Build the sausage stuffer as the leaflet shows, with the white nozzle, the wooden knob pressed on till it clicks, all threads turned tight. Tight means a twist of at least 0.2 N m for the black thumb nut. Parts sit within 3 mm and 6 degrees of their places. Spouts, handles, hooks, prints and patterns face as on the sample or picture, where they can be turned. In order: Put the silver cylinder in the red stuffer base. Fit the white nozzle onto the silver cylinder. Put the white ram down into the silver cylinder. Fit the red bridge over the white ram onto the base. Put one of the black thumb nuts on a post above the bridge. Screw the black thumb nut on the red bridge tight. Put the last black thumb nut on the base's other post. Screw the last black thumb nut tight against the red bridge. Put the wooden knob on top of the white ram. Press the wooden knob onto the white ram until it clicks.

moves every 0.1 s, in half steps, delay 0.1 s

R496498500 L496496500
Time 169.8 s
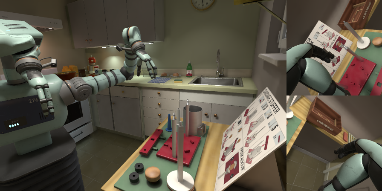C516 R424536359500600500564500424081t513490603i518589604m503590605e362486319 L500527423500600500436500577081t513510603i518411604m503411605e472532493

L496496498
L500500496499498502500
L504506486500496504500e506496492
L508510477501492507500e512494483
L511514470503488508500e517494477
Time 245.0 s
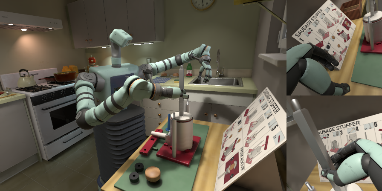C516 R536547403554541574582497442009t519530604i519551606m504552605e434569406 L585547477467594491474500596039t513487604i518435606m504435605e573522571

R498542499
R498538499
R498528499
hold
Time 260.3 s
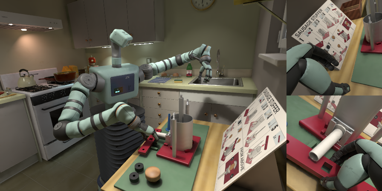C516 R500604415515594530590500457031t513517605i518560606m504561605e401583411 L585547476467594491474500596039t513487604i518435606m504435605e573522571

R464472517
R475452511
R489432504
R505422498
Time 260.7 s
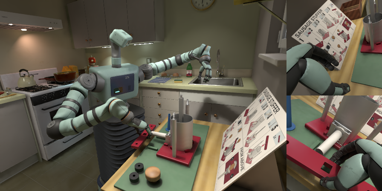C516 R495594417515594530590500457031t512517605i518560606m504561605e397578408 L585547477467594491474500596039t513487604i518435606m504435605e573522571

R521412492500502500500
R534404487
R540398485500502500500e561442471
R540396483500504500500
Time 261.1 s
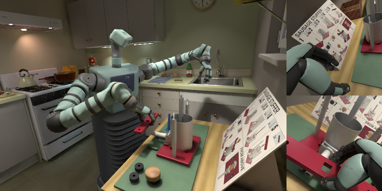C516 R501577415515594530590500456031t512517605i518560606m504561605e404568402 L585547476467594491474500596039t513487604i518435606m504435605e573522571

R540398483
R545400483501504498500
R551406479
R556410477498504499500
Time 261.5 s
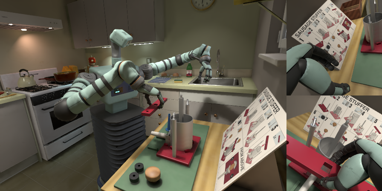C516 R513554410515594530588501453031t512517605i518560606m504561605e421549398 L585547476467594491474500596039t513487604i518435606m504435605e573522571

R564418474498506499500e581450510
R572430471499506497500
R573450469499506497500t504526492
R568468471498506499500
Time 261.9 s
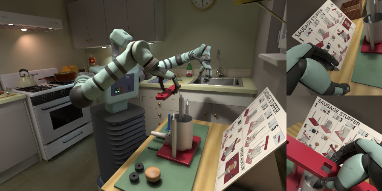C516 R527540405516594530587501450031t512517605i518560606m504561605e434540400 L585547477467594491474500596039t513487604i518435606m504435605e573522571

R546492481499506497500
R519510491499504497500
R502510496
hold
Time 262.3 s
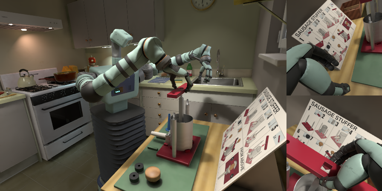C516 R536539401517594529585500448031t513517605i518560606m504561605e444537403 L585547477467594491474500596039t513487604i518435606m504435605e573522572

hold
R497496501
R497498501
R497506501502502501500
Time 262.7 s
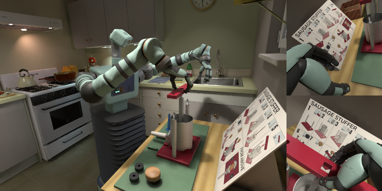C516 R536540401518594529585500448031t514517605i518560606m504561605e444537403 L585547477467594491474500596039t513487604i518435606m504435605e573522572

R496512500502504501500
R493516501503504499500
R493516501503504499500
R495508502502504501500
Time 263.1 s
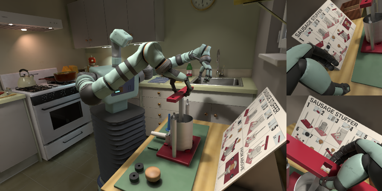C516 R535544401518594530584501445031t514517605i518560606m504561605e443540403 L585547477467594491474500596039t513487604i518435606m504435605e573522572

hold
R497502501
R497508501
R496514500500498500500t502527491m499492498
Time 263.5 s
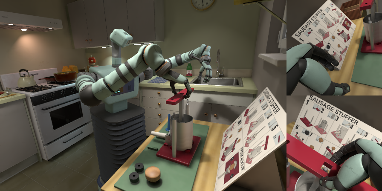C516 R536545401518594530583502444031t514517605i518560606m504561605e443540403 L585547477467594491474500596039t513487604i518435606m504435605e573522572

R496518498500496500500
R498522499501494498500
R498524499501494498500
R498518499500496500500
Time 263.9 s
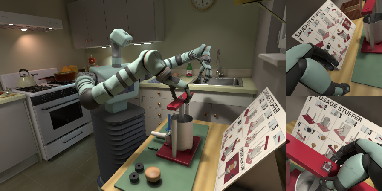C516 R536551401517594531585502447031t513517605i517560606m503561605e442544403 L585547477467594491474500596039t513487604i518435606m504435605e573522572

R498510499500498500500
R498504499500498500500
hold
hold
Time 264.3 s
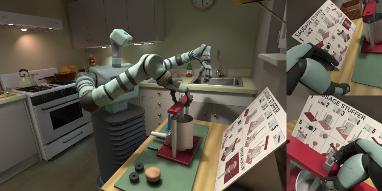C516 R536554401516594531586502449031t513517604i517560606m502561605e442546403 L585547477467594491474500596039t513487604i518435606m504435605e573522571

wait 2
R497496501498498499500
Rt501526492
hold
R497500501
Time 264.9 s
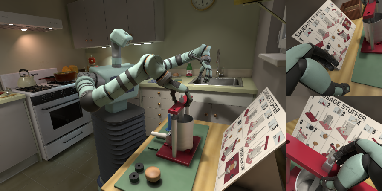C516 R536554401516594531586501450031t513517605i517560606m502561605e442546403 L585547477467594491474500596039t513487604i518435606m504435605e573522571

R497508501
R497514501
R497516501
R496518500
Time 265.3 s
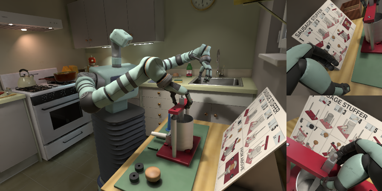C516 R536557401516594531586501450031t512517605i517560606m502561605e442549403 L585547477467594491474500596039t513487604i518435606m504435605e573522571

R496518500
R496514500
R497508501
R497502501
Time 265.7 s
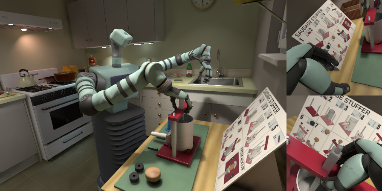C516 R536561401516594531586501450031t512517604i517560606m502561605e441551403 L585547477467594491474500596039t513487604i518435606m504435605e573522572

hold
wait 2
R498498499
Rt501520494i500487496m501493498
Rt500507499i500495499m500498499
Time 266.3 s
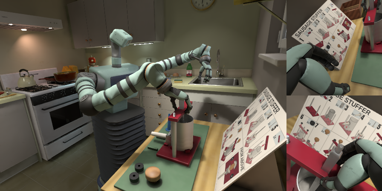C516 R536561401517594531586501450032t512516605i517561605m503561605e441551403 L585547477467594491474500596039t513487604i518435606m504435605e573522571

Rt500499500i500501500m500501500
Rt500499500i500502500m500502500
Rt500499500i500502500m500502500
Rt500499500i500503500m500503500
Rt500495500i500505500m500505500
Rt500490500i500509500m500509500
Rt500493500m501507500
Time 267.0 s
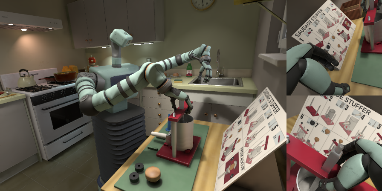C516 R536561401516594531586501450041t512512605i517565605m503566605e441551403 L585547477467594491474500596039t513487604i518435606m504435605e573522571

hold
Ri500501500
hold
R497496501
Rt500501500
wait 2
R494486499
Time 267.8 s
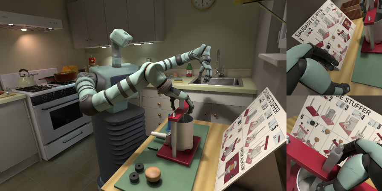C516 R536561401516594531586501450052t512507605i518571606m504571605e441551403 L585547477467594491474500596039t513487604i518435606m504435605e573522571

R493472497
R491452491
R483442484497502501500t500499500i500501500
R461454469494512504500
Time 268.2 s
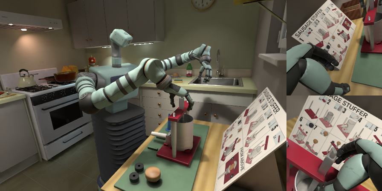C516 R535556400516594531586501450051t512507605i518571606m504571605e441548403 L585547477467594491474500596039t513487604i518435606m504435605e573522572

R437474454490520507500
R422496445488524508500e445498482 L496496500
R417514441487528509500
R419528442489528510500
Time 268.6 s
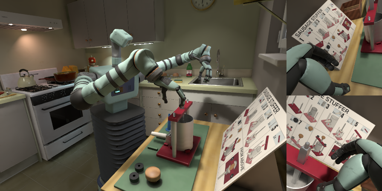C516 R522551389516597520577501437053t512507605i518572606m504571605e429544398 L585547477467594491474500596039t513487604i518435606m504435605e573522571

R422538443489526510500
R427550447491524511500
R432560452491522511500
R438570457491520511500
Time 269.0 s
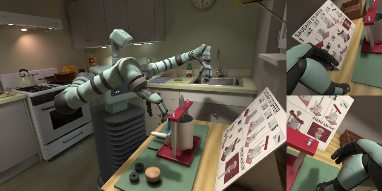C516 R507559377512599511565500424053t512507605i518572606m504571605e418546397 L585547477467594491474500596039t513487604i518435606m504435605e573522571

R446576460493520510500
R448580464494518508500
R450580464494516508500
R455572469494516508500
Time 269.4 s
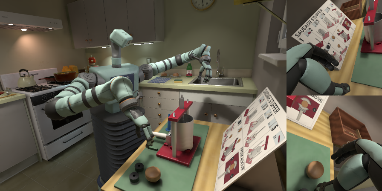C516 R495576368506600504553500415053t512507605i518572606m504571605e408552398 L585547477467594491474500596039t513487604i518435606m504435605e573522571

R461562474497514507500
R471544481498510505500
R483526490
R493510497499502502500
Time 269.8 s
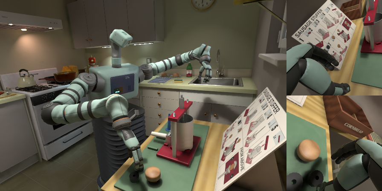C516 R486591361501600501544500410053t512507605i518572606m504571605e402558400 L585547476467594491474500596039t513487604i518435606m504435605e573522571

R496500500
hold
hold
R499504502
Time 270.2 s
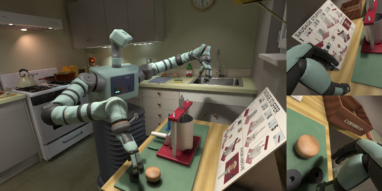C516 R485592361500600500543500410053t512507605i518572606m504571605e402558400 L585547477467594491474500596039t513487604i518435606m504435605e573522571

R499512502
R499528502
R499540502
R499540502498500499500
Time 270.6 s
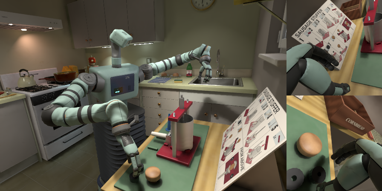C516 R485596361500600500543500410053t512507605i518572606m504571605e402560400 L585547477467594491474500596039t513487604i518435606m504435605e573522571

R497538501
R497528501
R497516501
R497506501
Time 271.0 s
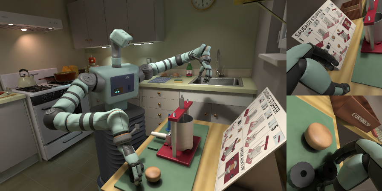C516 R485604361500600500543500410053t512507605i518572606m504571605e402564401 L585547477467594491474500596039t513487604i518435606m504435605e573522571

R499500502
hold
hold
Rt500504500i500496500m500495500
hold
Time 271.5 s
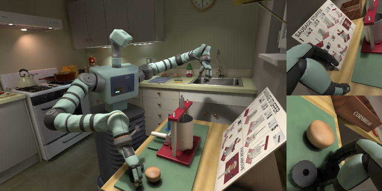C516 R485606361500600500543500410052t512507605i518572606m504571605e402564401 L585547477467594491474500596039t513487604i518435606m504435605e573522571

Rt500504500i500496500m500495500
Rt500504500i500496500m500495500
Rt500504500i500495500m500495500
Rt500504500i500495500m500495500
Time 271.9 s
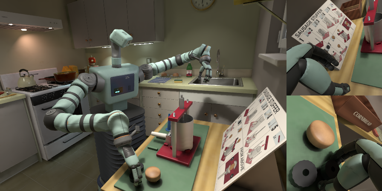C516 R485606361500600500543500410041t513512605i517566606m504564605e402564401 L585547477467594491474500596039t513487604i518435606m504435605e573522571

Rt500504500i500495500m500495500
Rt500504500i500494500m500495500
Rt500505500i500494500m500495500
Rt500505500i500494500m500495500
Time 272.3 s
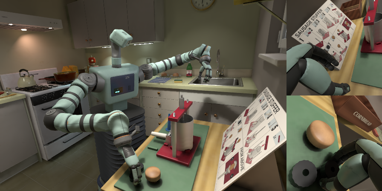C516 R485606361500600500543500410031t513516605i517560606m504558605e402564401 L585547477467594491474500596039t513487604i518435606m504435605e573522571

Rt500500499i500499500m500495500
Rt500505499i500497499m500499499
Rt501512498i500493498m500498499
Rt501519496i500490497m500497498
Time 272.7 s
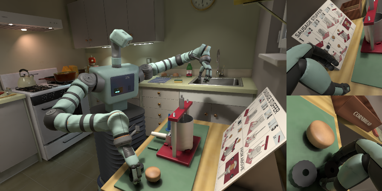C516 R485606361500600500543500410029t513516604i518558605m504557605e402564401 L585547477467594491474500596039t513487604i518435606m504435605e573522571

Ri500489497m500496498
Rt501518496i499488497m500494498
Rt502517496i499488497
hold
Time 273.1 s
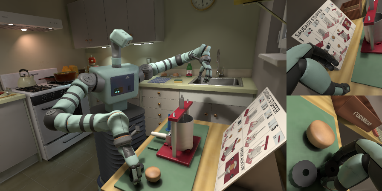C516 R485606361500600500543500410027t512518604i518558605m503557605e402564401 L585547477467594491474500596039t513487604i518435606m504435605e573522571

hold
R497484501
R499470502
R502450505500496500500
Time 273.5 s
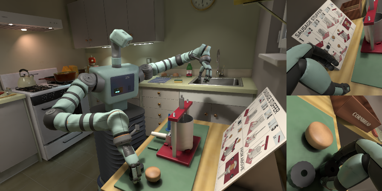C516 R485604361500600500543500410027t513518604i517558605m503557605e402564401 L585547476467594491474500596039t513487604i518435606m504435605e573522571

R507434508500488500500
R520428513500476500500
R529428519500466500500
R534432522500458500500
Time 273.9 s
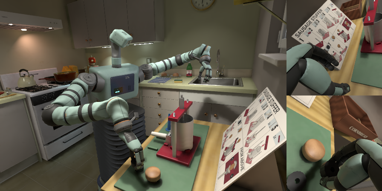C516 R489590363500600499555500416027t513518604i517558605m503557605e403558400 L585547477467594491474500596039t513487604i518435606m504435605e573522571

R538436524500456500500
R539440526501456498500
R537440525501456498500
R538440524500454500500
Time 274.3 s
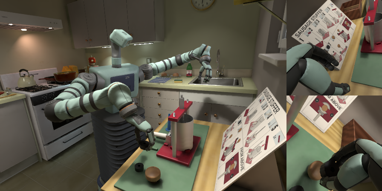C516 R498575369500600500582499443027t513518604i517558605m503557605e409552398 L585547476467594491474500596039t513487604i518435606m504435605e573522571

R538442524500456500500
R537444525500456500500
R537444525500456500500
R537446525501456498500
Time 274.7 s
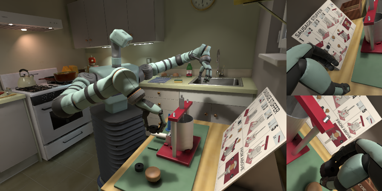C516 R507563374500600500596500474027t513518604i517558605m503557605e419547397 L585547477467594491474500596039t513487604i518435606m504435605e573522571

R537450525501456498500
R538454524500456500500
R538456524500456500500
R537458525500456500500
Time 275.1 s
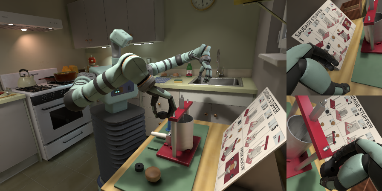C516 R516553379500600500600500508027t513518604i517558605m503557605e432541399 L585547477467594491474500596039t513487604i518435606m504435605e573522571

R535464525498456499500
R531474523498460499500
R527484519500466500500
R517498512500478500500
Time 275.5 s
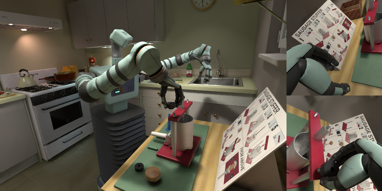C516 R524548384500600500593500538027t513518604i517558605m503557605e446535404 L585547477467594491474500596039t513487604i518435606m504435605e573522572

R507510508500488500500
hold
hold
R495498502
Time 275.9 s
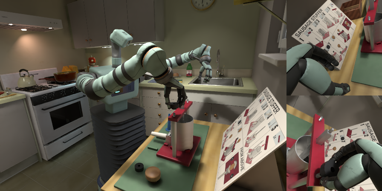C516 R526550384500600500590500543027t513518604i517558605m503557605e448535405 L585547477467594491474500596039t513487604i518435606m504435605e573522572

hold
hold
R497504501
R497512501498500499500
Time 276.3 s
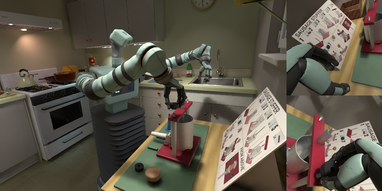C516 R526550385500600500590500543027t513518604i517558605m503557605e448535405 L585547477467594491474500596039t513487604i518435606m504435605e573522572

R497514501
R496514500
R495514502
R495512502
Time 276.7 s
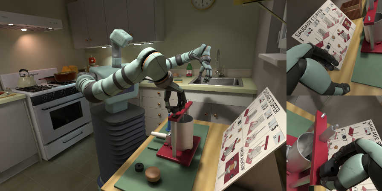C516 R526554385500600499590500543027t513518604i517558605m503557605e447538405 L585547477467594491474500596039t513487604i518435606m504435605e573522572

R497510501
R497508501
R496504500
hold
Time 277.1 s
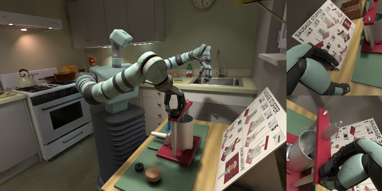C516 R526556384500600499590500543027t513518604i517558605m503556605e446540404 L585547477467594491474500596039t513487604i518435606m504435605e573522572

hold
R497500501500524500500t500509498i500494498m500498499
R497500501500554500500t500501500i500500501m500499500
R496498500500580500500t500499500i500501500m500501500
R496498498500598500500t501500500e460506486
